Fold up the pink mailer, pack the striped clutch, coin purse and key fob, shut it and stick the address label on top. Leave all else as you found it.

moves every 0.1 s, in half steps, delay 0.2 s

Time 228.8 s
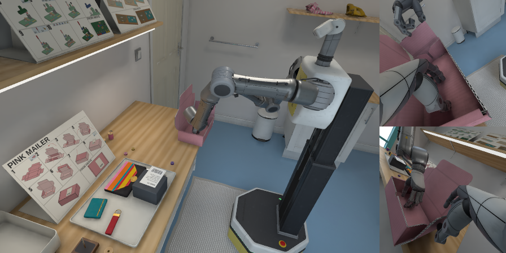C533 R543675589456588482419453466028t515520622i516582623m506547580r489544571e663679620 L526704547500600500472500404056t513485634i524414635m506412635r489413631e543586476

R479510442500500503500 Lt501496501
R476520444 Lm500498502
R471528448t500501500 Li501500500
R469538458
R473546465 Li500499500
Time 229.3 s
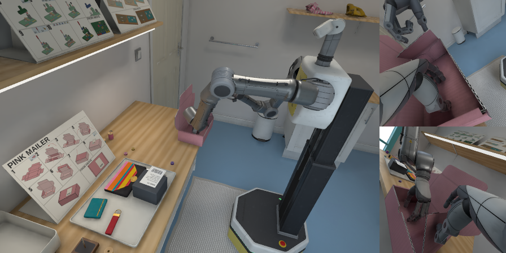C533 R537676574454587481420450467029t514519623i516582623m506547580r489544571e656683608 L526704547500600501473501404056t513485634i524414636m507413636r489413631e543586475

R489522491 Lm500498501
R511480522t500500499e506498510
R527462550e517492535
R534470563e527488553
R539480567e535488559
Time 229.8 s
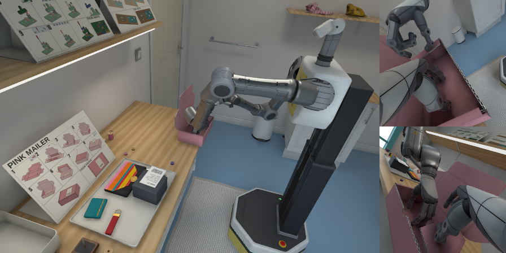C533 R533681569454587481420450467027t515521622i516582623m506547580r489544571e654684603 L526704546499600501473501404056t513484634i525413636m507412635r489413631e543586476

R544486563t500498501e544488554
R553494552e555490545 Li500499500m500499501
R562504542e568490536
R570506529497500497500
R576500514496498493500
